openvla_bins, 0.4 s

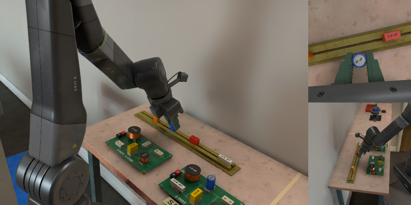R 64 69 917, 33 67 66, 58 41 -70, 20. Camera 563, 4 -88 -47

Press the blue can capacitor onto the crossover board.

111 129 117 130 76 101 0
